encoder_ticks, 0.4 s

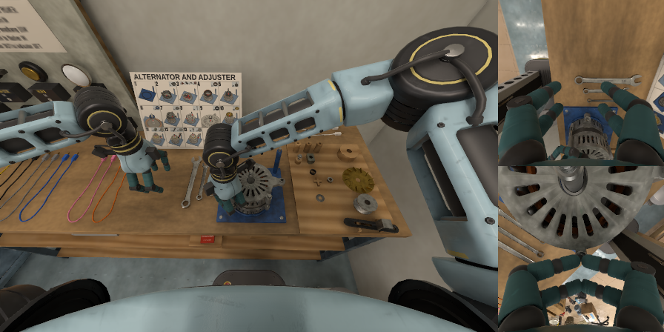R joints 110 3 -114 104 -72 60 53, 336 68 110, -5 7 -100, -78 -63 0, 0, tips 19 -8 109, 19 8 108, -19 6 107, -19 -5 107. L joints 108 73 -108 128 -86 86 54, 379 260 164, 1 0 -100, 100 0 1, 55, tips 19 35 132, 19 -36 131, -19 -35 131, -19 35 131. Torso joints 738. Base. Head 0 54. Camera 126 2 576, 58 0 -81, 0 -100 0
3299,2084,749,3236,1231,2729,2651,0,19,-8,109,19,8,108,-19,6,107,-19,-5,107,3281,2873,825,3504,1069,3032,2665,55,19,35,132,19,-36,131,-19,-35,131,-19,35,131,738,0,0,2048,2049,2667

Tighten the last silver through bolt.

3380,2037,681,3230,1266,2638,3283,0,19,-1,104,19,-3,100,-19,-3,101,-19,3,101,3281,2874,825,3504,1069,3032,2665,55,19,36,131,19,-35,131,-19,-35,131,-19,34,131,738,0,0,2048,2048,2667
